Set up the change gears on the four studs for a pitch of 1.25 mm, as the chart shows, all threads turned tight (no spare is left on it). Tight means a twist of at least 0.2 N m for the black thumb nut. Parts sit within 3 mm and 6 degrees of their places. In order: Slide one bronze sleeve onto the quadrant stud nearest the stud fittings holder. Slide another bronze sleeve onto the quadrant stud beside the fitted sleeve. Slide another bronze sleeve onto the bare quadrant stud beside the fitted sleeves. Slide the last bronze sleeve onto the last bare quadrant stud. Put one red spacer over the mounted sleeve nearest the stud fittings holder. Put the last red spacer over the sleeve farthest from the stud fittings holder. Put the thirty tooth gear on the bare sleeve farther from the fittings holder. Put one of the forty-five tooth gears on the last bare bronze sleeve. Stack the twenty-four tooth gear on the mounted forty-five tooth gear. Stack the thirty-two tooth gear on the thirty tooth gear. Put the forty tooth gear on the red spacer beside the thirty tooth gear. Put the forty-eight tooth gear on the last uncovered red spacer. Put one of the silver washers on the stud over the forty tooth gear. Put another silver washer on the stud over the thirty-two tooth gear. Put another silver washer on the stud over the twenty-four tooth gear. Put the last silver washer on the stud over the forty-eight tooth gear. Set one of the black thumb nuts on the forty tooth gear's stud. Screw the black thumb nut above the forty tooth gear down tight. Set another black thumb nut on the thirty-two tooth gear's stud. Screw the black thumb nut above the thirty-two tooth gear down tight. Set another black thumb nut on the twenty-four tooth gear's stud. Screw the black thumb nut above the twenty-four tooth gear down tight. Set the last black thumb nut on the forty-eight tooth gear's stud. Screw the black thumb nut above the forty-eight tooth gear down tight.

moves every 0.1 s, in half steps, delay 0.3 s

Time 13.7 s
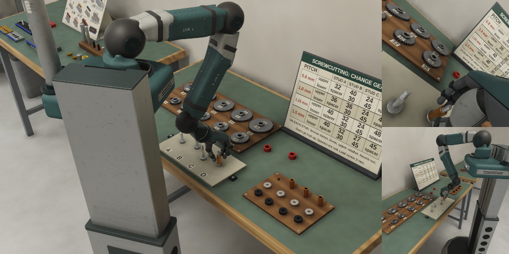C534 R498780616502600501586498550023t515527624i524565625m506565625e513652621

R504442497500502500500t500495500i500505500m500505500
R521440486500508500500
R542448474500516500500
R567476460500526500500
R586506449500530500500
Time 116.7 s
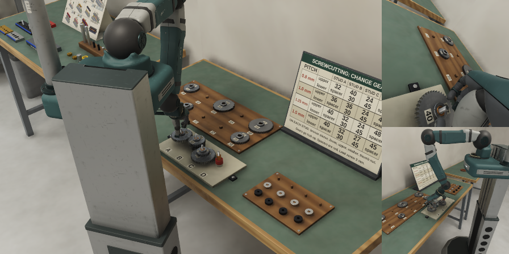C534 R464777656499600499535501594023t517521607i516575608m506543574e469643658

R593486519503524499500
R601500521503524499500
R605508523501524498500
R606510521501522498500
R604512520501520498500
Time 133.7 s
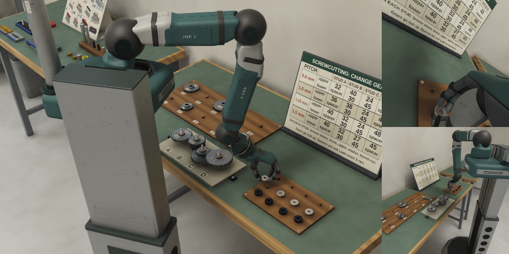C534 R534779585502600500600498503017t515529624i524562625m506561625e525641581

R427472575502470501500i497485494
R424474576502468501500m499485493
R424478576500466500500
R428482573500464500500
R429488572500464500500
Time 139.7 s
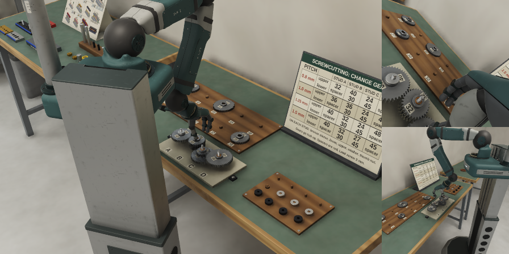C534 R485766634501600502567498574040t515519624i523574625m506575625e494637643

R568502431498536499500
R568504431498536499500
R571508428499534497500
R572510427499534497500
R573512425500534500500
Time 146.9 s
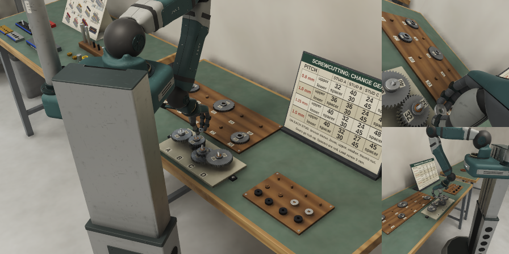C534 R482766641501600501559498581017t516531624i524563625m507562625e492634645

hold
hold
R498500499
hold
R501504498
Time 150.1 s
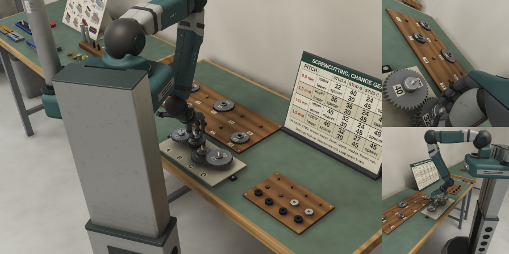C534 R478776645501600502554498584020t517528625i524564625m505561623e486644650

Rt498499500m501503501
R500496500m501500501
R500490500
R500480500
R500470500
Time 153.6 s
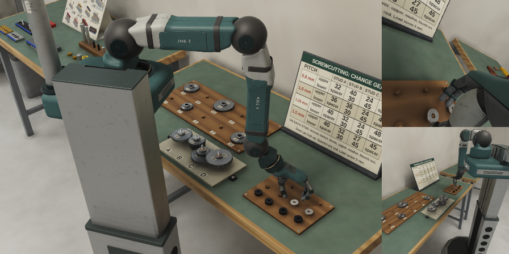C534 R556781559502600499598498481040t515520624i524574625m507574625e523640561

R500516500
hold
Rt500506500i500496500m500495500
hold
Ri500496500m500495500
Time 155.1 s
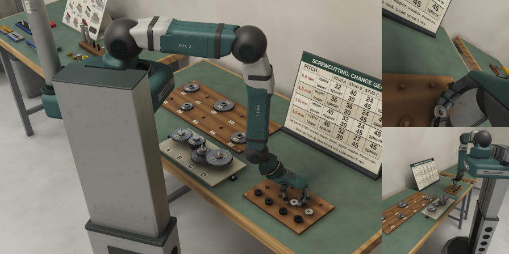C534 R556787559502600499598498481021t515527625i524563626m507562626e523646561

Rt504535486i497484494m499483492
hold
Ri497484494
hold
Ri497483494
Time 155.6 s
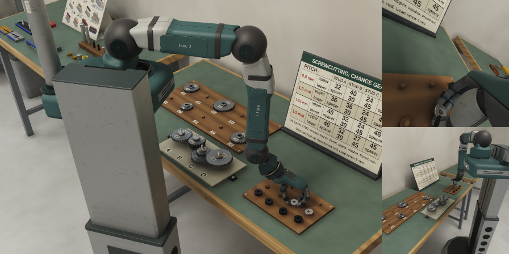C534 R556787559502600499598498481017t515529624i524561625m507560626e523647561

hold
R500498500
R500486500
R496472503
R479458519501498498500
R458450539500492500500
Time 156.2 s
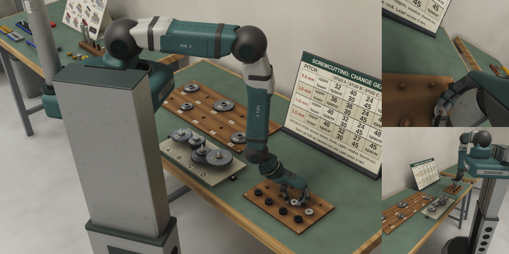C534 R556786559502600499598498481017t515530625i524561626m507561626e523646561

R438460558500486500500
R422474571500484500500
R418480575500482500500
R420480576500480500500
R421482577502478501500
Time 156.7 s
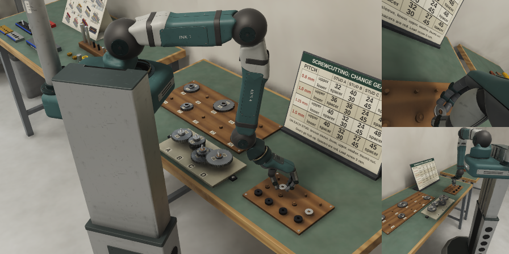C534 R545776568502600499599497488017t516530625i524561626m507561626e524636566

R419482578502476501500
R418482580499472502500
R419482578500470500500
R419482578500468500500
R419482578502466501500
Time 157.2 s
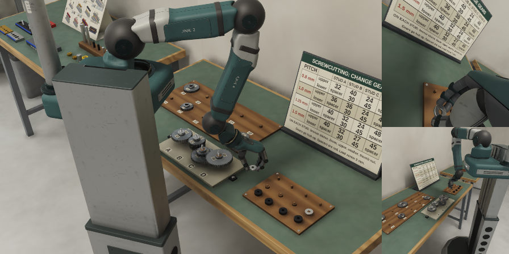C534 R524770589502600500600498509017t516530625i524561626m507561626e525635583

R420484576502464501500
R421488573500462500500
R426494568500460500500
R429498567502462501500
R432504565501464503500
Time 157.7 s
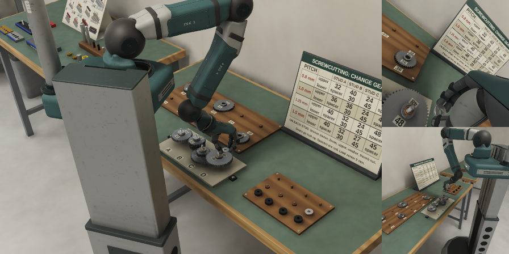C534 R502765609502600501592498540017t516530625i524561626m507561626e519637609

R438512556499466502500
R459526538500476500500
R479536519502488501500
R492526507t502532487
hold
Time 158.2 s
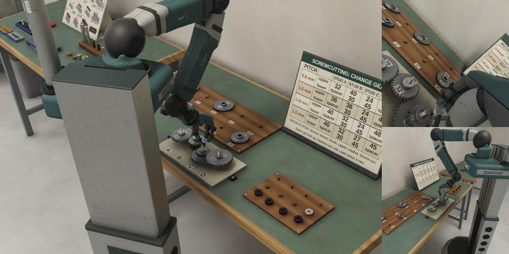C534 R485767625502600501573498569017t516530625i524561626m507561626e503641635

hold
R500498500500500500500
R502500501
R502504501
R503506499
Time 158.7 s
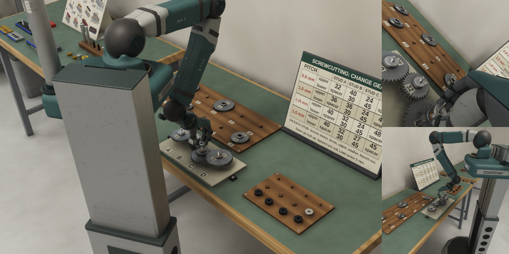C534 R483771627501600502571498570017t515529625i524561626m507561626e500646638

R503506499
R502504501
R502504501
R500504500
hold
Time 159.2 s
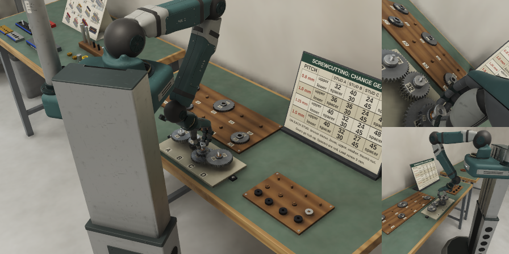C534 R484772627501600501571498570017t515529625i524561626m507561626e500647638

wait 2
R500502500
R500506500
R500514500
R500518500
hold
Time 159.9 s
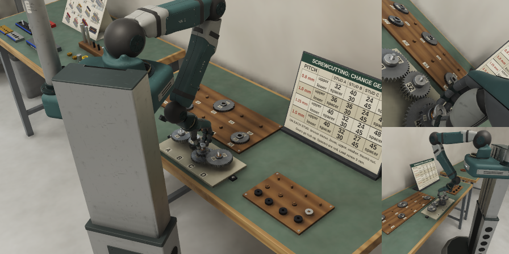C534 R484773627501600501571498570017t515529625i524561626m507561626e500647638

R501506498
hold
hold
Rt502526491i498488496m499489496
Rt500509498i499496499m500496499
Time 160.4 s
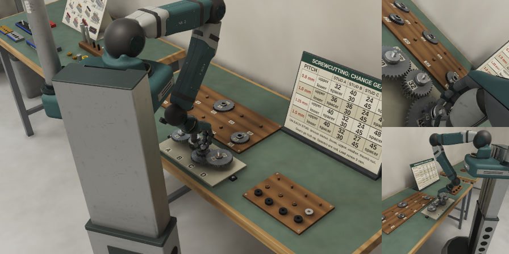C534 R484775627502600502571498570017t515529625i524561626m507560625e500650638

Rt500499500i500501500m500501500
Rt500497500i500503500m500503500
R500504500t500496500i500505500m500506501
Rt500494499i500510499m500512501
Rt500496499i500507500m500513502
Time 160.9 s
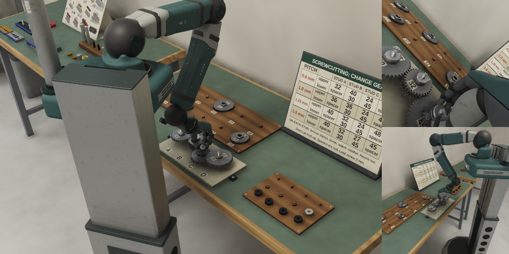C534 R484775627502600502571497570019t515527625i524561626m507560624e500650638

Rt500499500i500504500m500508501
R500496500t500501500m500501500
R500474500t500502500m500498500
R504452497500502500500t500497500i500504500m500502500
R521448479500512500500t500497500
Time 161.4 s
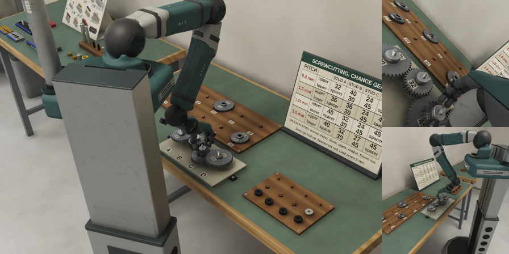C534 R484776627502600501571498570036t515521624i524571626m507572625e500650638

R540458460500524500500i500503500
R555476447500532500500
R563492440500536500500
R568502435500538500500
R571504433500538500500
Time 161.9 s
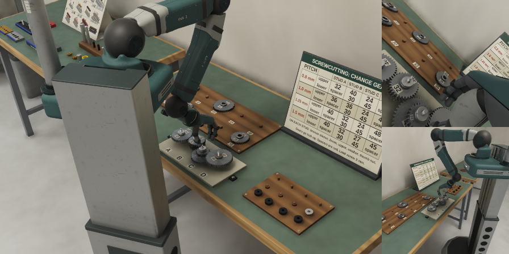C534 R488766623502600501577498564040t515520625i524574626m507574625e506640632

R573506429500538500500
R576508424500536500500
R579508423498534499500
R581508422498532499500
R580508419498532499500
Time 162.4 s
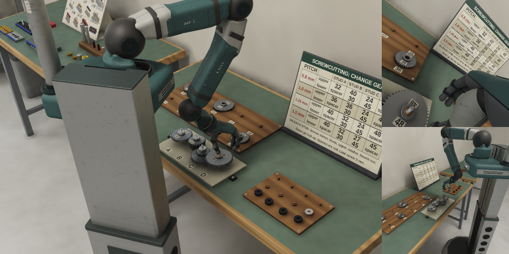C534 R506766605502600501595498532040t515519624i524574626m507574625e520636606

R579508421500528500500
R579510421498526499500
R579510421498524499500
R579508421498522499500
R579508421498520499500
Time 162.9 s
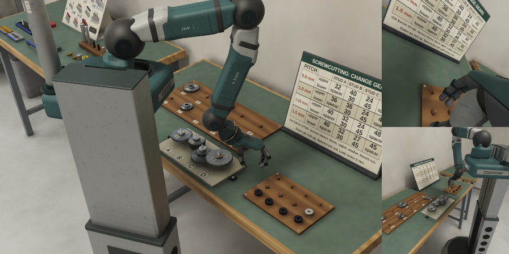C534 R528768584502600501600498503040t515519624i524574626m507574625e524632581

R577514422498518499500
R576520424498516499500
R572528427498514499500
R566536435500512500500
R550534449500508500500
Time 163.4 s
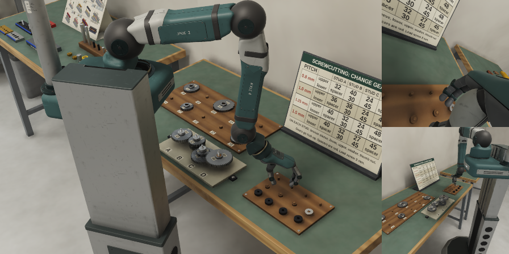C534 R549771563502600500598498483040t515519624i524574626m507574625e523631564

R533526465498504499500
R515514483
hold
R498500499
hold
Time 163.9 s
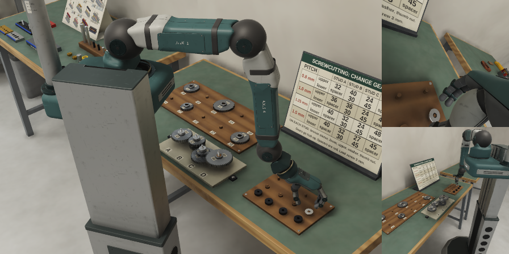C534 R565780548501600500596498474040t515519624i524574626m507574625e522640556

R500502500
R500514500
R500526500500502500500
R500530500
R498526499
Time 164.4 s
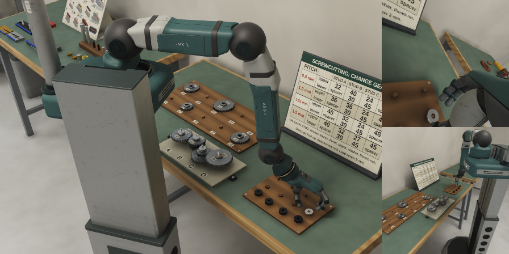C534 R565781547502600499596498474040t515519624i524574626m507574625e522641555

R497516501500500500500
hold
hold
Rt500506500i500494500m500495500
hold
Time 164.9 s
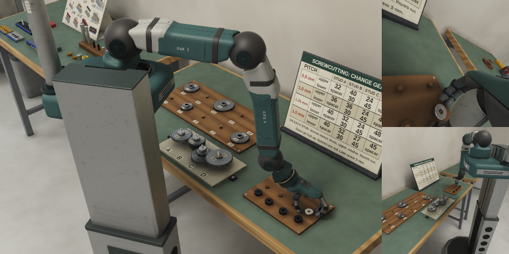C534 R565787547502600500596498473040t515519624i524574626m507574625e522648555

Ri500494500m500495500
Rt500505500i500494500m500495500
Rt500505500i500494500m500495500
Rt500505500i500494500m500495500
Rt500505500i500494500m500494500
Rt500501500i500499500m500495500
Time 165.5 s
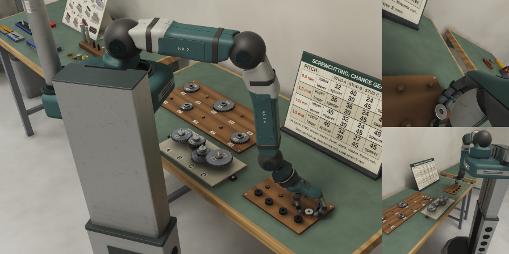C534 R565787547502600500596498473029t515524625i524567626m507568625e522648555

Rt500503499i500497499m500499499
R500502500t501515496i499492497m499495497
Rt503526491i498487495m499490495
Rt504533486i497483493m499485493
Rt504531487i497484494
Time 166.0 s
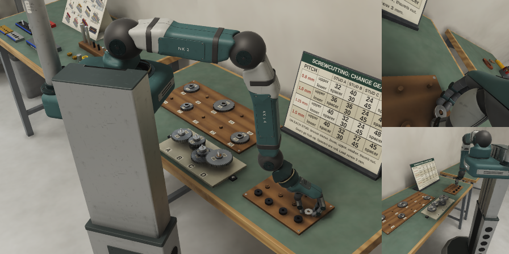C534 R565787547502600500596498473021t515527625i524563626m507563626e522648555

Ri497483494
Rt503530488
hold
hold
R500486500
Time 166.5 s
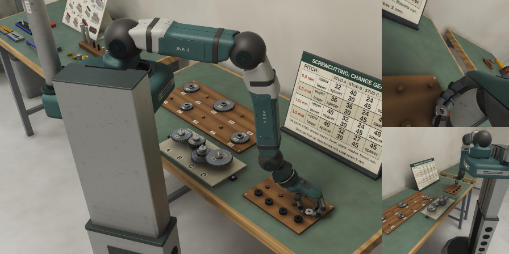C534 R565787547502600500596498473016t515531624i525561625m506562625e522648555

R496470503
R482456518500496500500
R463452539500494500500
R443464556500490500500
R430478568500488500500
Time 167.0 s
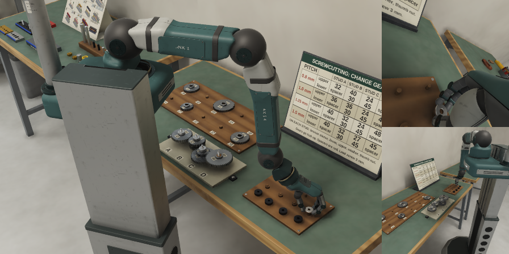C534 R565784547502600500596498473016t515531624i526561625m506562625e522645555

R427484575500486500500
R427484575500484500500
R427486575500482500500
R426486577500480500500
R426486577501480503500
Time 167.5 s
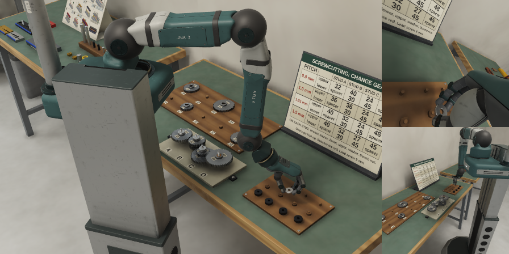C534 R550775563503600500598497483016t515531624i526561625m506562625e523635563

R426486577501478503500
R426486577500476500500t505530487i495483493
R426484577500472500500
R426484577500470500500
R426486577502470501500
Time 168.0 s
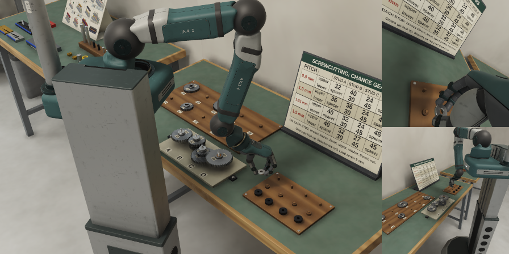C534 R530771583502600500600498502016t515531624i526561625m506562625e525634579

R426486577502468501500
R427488575502466501500
R431496571500464500500
R440508562500468500500
R463524539502482501500t502530488
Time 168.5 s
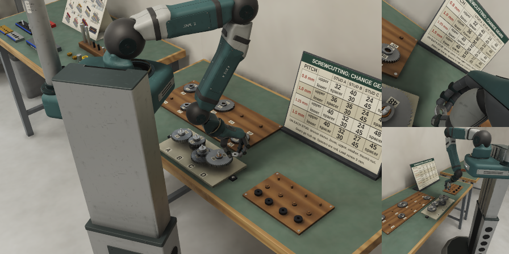C534 R510766603502600500596498530016t516530624i524561626m506562625e521636603

R486534515502494501500
R496524503
hold
R501500503
hold
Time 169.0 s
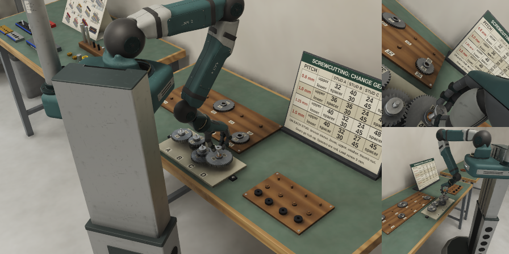C534 R498770616502600501587498550016t516530624i524561626m506562625e514643620

hold
hold
hold
hold
hold
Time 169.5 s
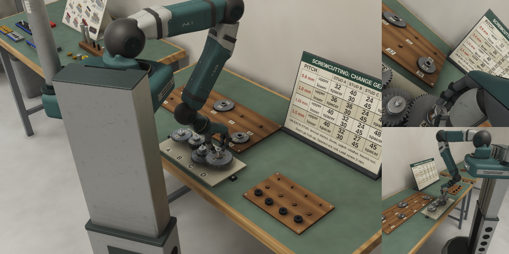C534 R498771616502600501587498550016t516530624i524561626m506562625e514644621

R501502498
R500506500
R500506500
R500506500
Rt501530487
R500504500
hold
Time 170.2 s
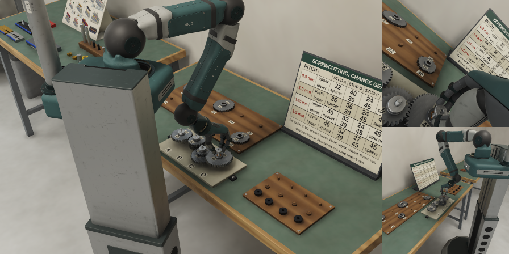C534 R498772616502600501587498550016t516530624i524561626m506562625e514644621

hold
R500496500
R500490500
R500492500
R500496500
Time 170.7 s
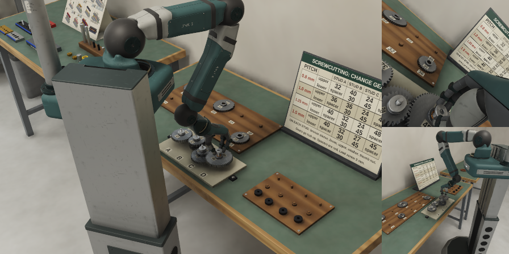C534 R498773616502600501587498550016t514530624i524561625m506562625e514645621

hold
hold
R500502500500498500500t505530488
R500506500
R500506500
R500506500
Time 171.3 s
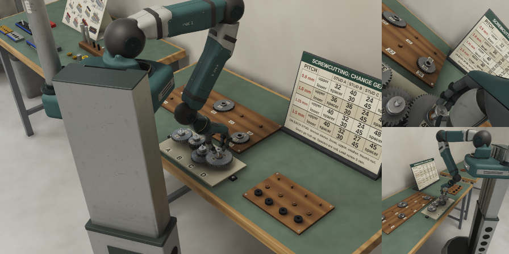C534 R498771616502600501587498550016t513530624i524561625m506562625e514644621

R500504500
R500504500
hold
R500502500500500500500
hold
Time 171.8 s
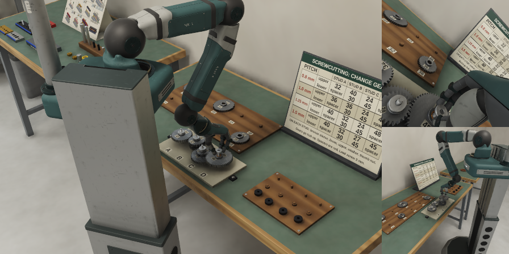C534 R498773616502600501586498550016t515530624i524561625m506562625e513645621

hold
R500502500
R502506501
R503514499
R501518498
R500512500
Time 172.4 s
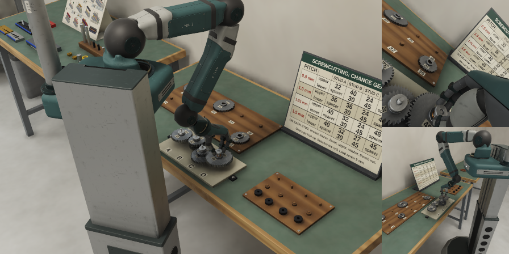C534 R498773616502600501586498550016t515530624i524561625m506562625e513645621

Ri496482492m500487495
R500504500
hold
Rt502524491i498486495m499491497
Rt500509498i500495499m500497499
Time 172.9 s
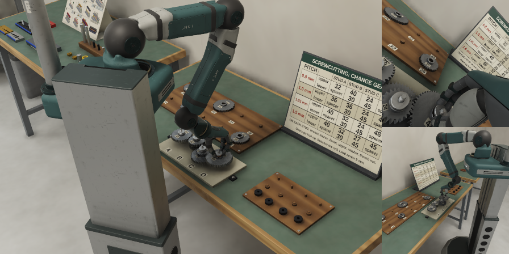C534 R498776616502600501586497550017t516529624i523561625m507561624e513648621

Rt499499500i501501500m500501500
Rt499497500i500503500m500504500
Rt500496500i500505500m500506501
Rt500495500i500509500m500510502
Rt500496500
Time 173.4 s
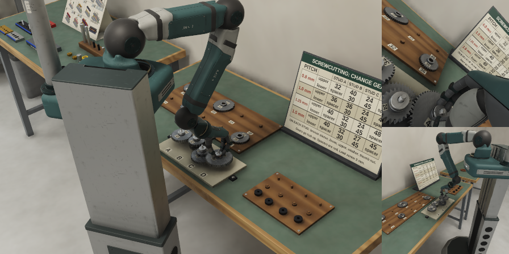C534 R498776616502600501586497550020t516527625i523562625m507561623e513648621

Rt499499500i500504500m500503501
R500498500
R500492500
R500482500
R500470500
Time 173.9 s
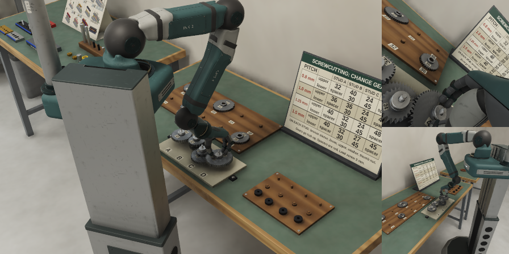C534 R498776616502600501586498550034t515522625i523571625m507571625e513648621

R503464495500502500500t500497500i500504500m500504500
R517466475500512500500
R536474455500524500500t500497500
R547492436500530500500
R552510427500534500500
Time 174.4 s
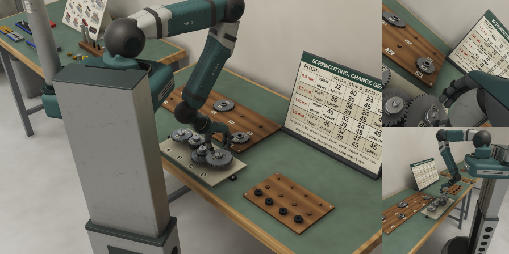C534 R499769615502600501587498549036t515522625i523573625m507572625e514642620

R556518423500536500500
R558520419500534500500
R559522418498532499500
R559526418500530500500
R555532420500528500500
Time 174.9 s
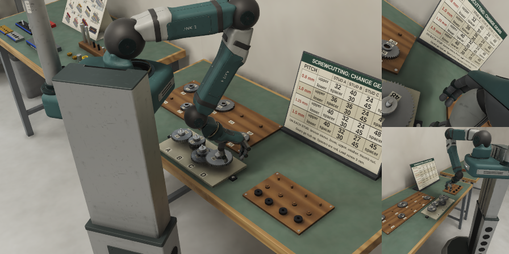C534 R512770597502600501598498520040t515520625i523575625m507574625e523639598

R549536428500524500500
R539530444500518500500
R525522463498510499500
R510512480498504499500
R502504492500502500500
